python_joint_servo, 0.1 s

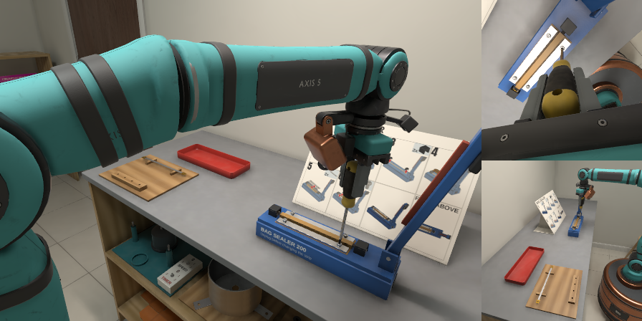R joints 33 -4 95 0 88 -161, 530 -308 222, 1 -1 -100, -79 -61 -1, 31. Base. Camera -42 -281 518, 85 32 -42, 36 -93 2
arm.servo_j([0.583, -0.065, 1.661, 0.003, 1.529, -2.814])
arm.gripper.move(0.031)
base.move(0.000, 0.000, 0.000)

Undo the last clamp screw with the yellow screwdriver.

arm.servo_j([0.583, -0.065, 1.663, 0.002, 1.528, -2.829])
arm.gripper.move(0.000)
